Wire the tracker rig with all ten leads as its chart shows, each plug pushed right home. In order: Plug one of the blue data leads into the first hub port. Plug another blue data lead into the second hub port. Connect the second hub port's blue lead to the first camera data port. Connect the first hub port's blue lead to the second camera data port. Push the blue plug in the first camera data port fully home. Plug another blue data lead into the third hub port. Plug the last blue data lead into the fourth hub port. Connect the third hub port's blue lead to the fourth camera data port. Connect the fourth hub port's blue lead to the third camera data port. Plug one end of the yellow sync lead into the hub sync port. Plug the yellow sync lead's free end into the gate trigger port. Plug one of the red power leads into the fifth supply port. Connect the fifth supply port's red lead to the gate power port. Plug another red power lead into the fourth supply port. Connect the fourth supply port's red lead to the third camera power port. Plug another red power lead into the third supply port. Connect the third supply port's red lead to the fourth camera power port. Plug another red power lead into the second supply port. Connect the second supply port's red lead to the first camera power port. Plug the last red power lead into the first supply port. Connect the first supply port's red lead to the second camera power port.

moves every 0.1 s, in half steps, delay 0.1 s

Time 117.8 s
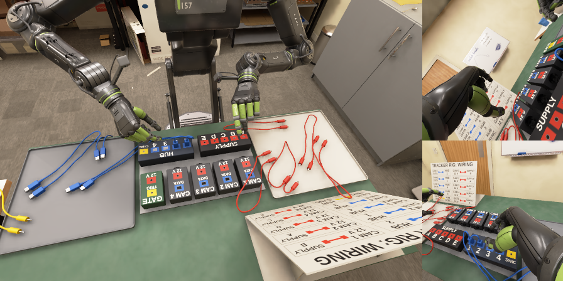C555 R466617338566575506521489403013t515527624i515566625m507544574r490540566l478539559e370577407 L528610339513570430535563569048t515497624i515411625m506457575r490460566l478461560e593606432

L509506473534488509500t500495500i500506500
L509508473533486508500t500495500i500506500
L512510474530484507500i500505500
L510514475526478508500t500496500i500505500
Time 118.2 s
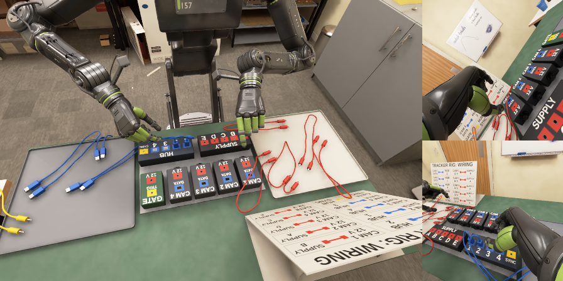C555 R466617338566575506521489403013t515527624i515566625m507544574r490540566l478539559e370577407 L530613333514586451524545586038t515491624i515419625m506457575r490460566l478461560e589604421

L511516472521474508500t500496500i500505500
L511516472520472509500t500496500
L514516473520470509500t500496500i500504500
L513518471518470510500t500496500i500504500
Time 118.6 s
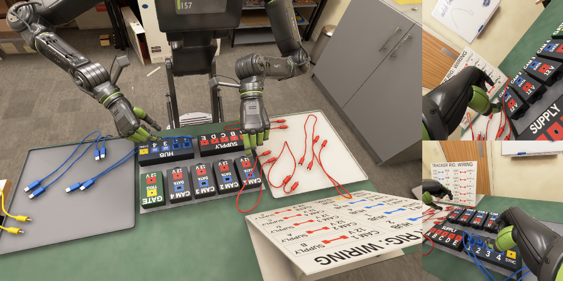C555 R466617338566575506521489403013t515527624i515566625m507544574r490540566l478539559e370576407 L532617327515594471505529596030t515486624i515425625m506457575r490460566l478461560e581604413

L513516471517472508500t500496500i500504500e467492466
L510512478513480506500t500496500i500504500
L508506486508486505500t500496500i500504500
L506502494t500496500i500504500
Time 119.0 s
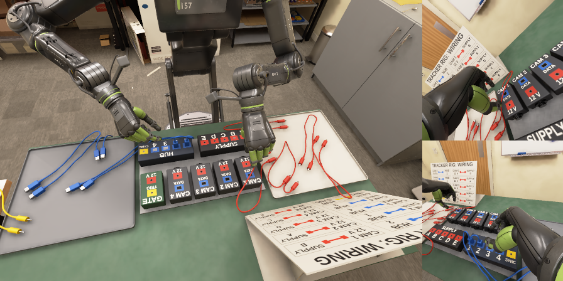C555 R466617338566575506521490403013t515527624i515566625m507544574r490540566l478539559e370576407 L534622321513598487483515597023t515481624i515430625m506457575r490460566l478461560e573603405

Lt500496500i500504500
L501498502t500496500i500504500
Lt500495500i500504500
Lt500495500i500504500
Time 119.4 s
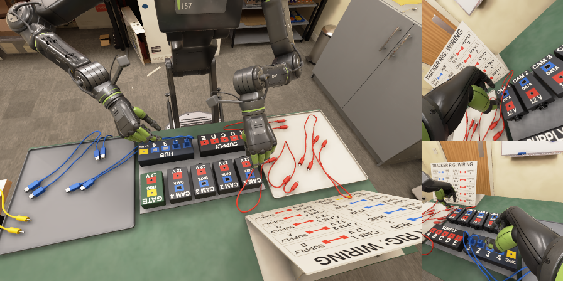C555 R466617339566575506521489403013t515527624i515566625m507544574r490540566l478539559e370576407 L535622321512598488481514597017t515477624i515434625m506457575r490460566l478461560e573603405

Lt500495500i500504500
L504498502t500495500i500504500
L505498504t499495500i500505500
Lt499496500i500505500
